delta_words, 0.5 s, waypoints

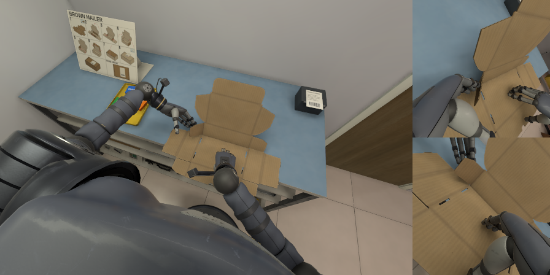R 54 648 229, 0 100 1, 12 -1 99, 96, tips 15 -12 123, 21 106 124, 4 106 125, -12 107 122, -28 104 102. L -83 579 379, 44 41 -80, -58 -55 -60, 96, tips 15 12 123, 20 -107 124, 4 -107 125, -13 -107 122, -28 -104 102. Base. Head 26 60. Camera 1465, 0 87 50, 100 0 0

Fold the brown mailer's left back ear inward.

R right 1 down 6 near 3 tipnear 2t500500500i500500500m500495502r500500500 L right 29 down 9 near 23 tipaway 15 cw 4 tipright 14t500500500i502503501m500501500r500500500 B500500500
